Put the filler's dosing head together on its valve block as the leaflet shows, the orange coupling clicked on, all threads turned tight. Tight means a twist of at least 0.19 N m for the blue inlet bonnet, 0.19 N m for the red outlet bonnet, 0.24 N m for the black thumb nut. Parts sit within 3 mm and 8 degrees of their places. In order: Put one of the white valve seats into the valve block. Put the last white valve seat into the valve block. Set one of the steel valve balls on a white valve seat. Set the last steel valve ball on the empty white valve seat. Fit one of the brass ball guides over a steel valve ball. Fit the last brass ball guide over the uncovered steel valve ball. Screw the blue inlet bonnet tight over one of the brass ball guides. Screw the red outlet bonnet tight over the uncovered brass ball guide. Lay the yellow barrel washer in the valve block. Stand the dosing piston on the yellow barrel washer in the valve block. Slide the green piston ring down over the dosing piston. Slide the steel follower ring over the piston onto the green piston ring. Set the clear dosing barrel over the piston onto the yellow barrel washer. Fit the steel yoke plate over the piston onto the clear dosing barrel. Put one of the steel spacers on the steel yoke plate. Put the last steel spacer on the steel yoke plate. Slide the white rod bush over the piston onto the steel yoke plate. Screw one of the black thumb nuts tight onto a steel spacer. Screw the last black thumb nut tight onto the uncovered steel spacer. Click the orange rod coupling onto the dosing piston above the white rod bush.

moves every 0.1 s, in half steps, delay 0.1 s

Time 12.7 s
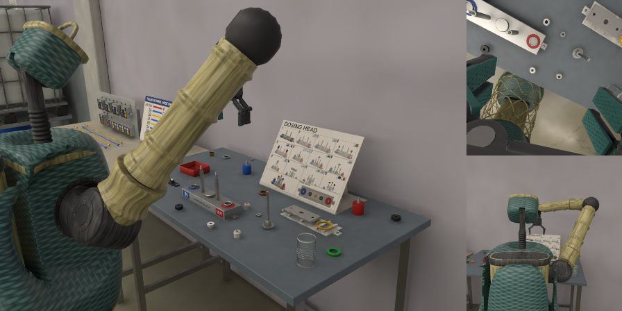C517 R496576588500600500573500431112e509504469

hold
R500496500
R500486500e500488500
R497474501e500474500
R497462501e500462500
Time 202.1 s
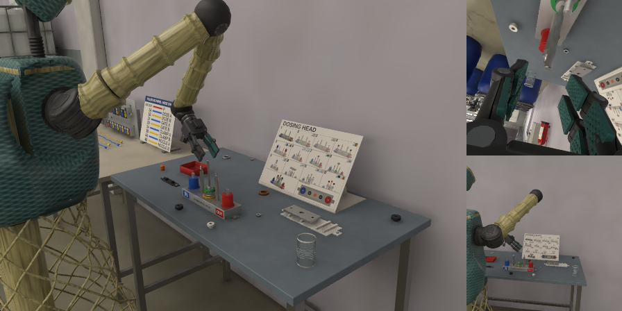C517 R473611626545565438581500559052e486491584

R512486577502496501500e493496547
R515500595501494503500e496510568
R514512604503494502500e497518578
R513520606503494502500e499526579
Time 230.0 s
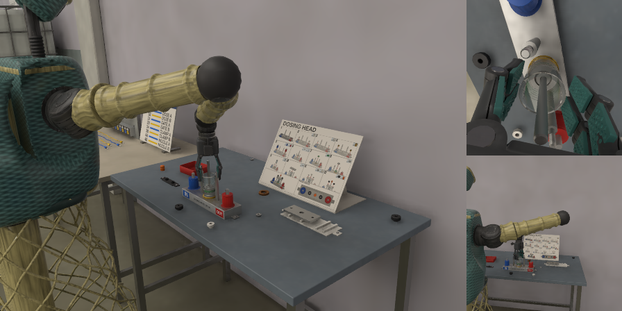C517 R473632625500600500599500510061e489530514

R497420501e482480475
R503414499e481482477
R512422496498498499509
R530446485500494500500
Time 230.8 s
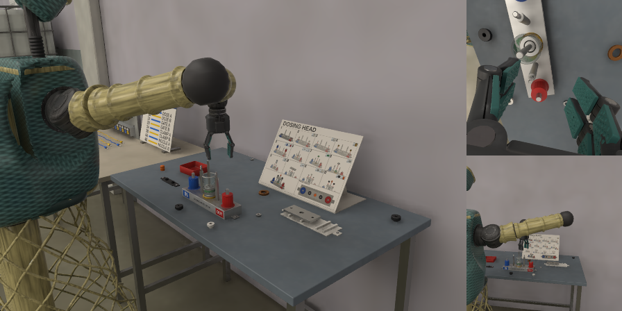C517 R490613617499600500598501520070e481532499

R593540454499482497500
R592546455499482497500
R591548457499484497500
R592550455499484497500
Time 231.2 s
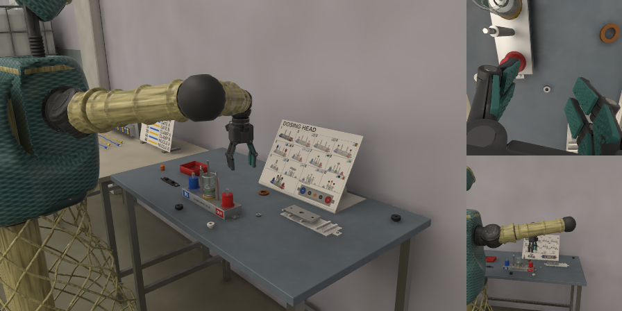C517 R507620609499600501595500531070e479538495

R591552454498484499500
R590548456498484499500
R591548457499482497500e505516503
R592550455501482498500
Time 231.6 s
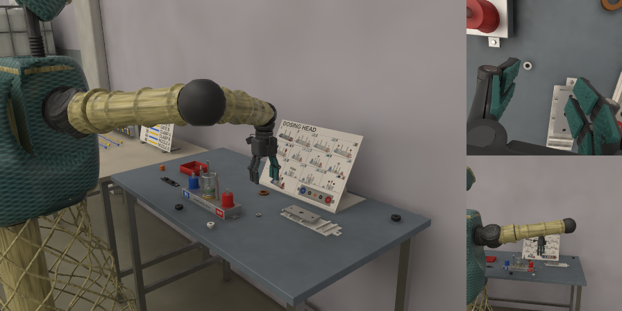C517 R530632599499600500590501544070e479542494

R591550454501484498500
R590550456499484497500
R582548461499486497500
R568544469499488497500
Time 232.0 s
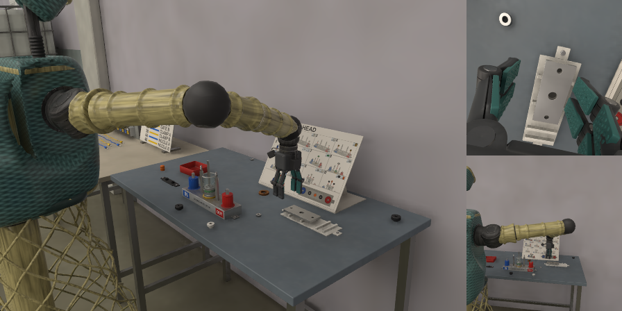C517 R549643589499600500584501554070e483543499

R552540475499490497500
R532532486499494497500
R512522496
R500512500
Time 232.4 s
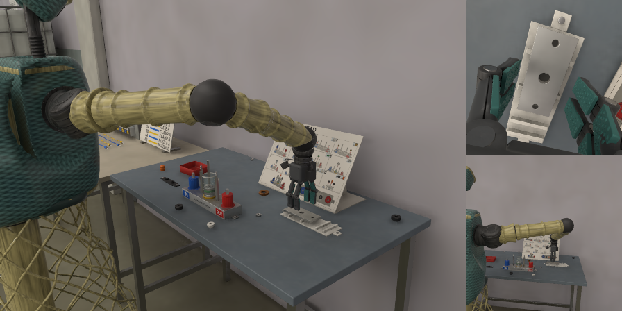C517 R557650586499600500581500558070e485543503

hold
R499498502
hold
hold
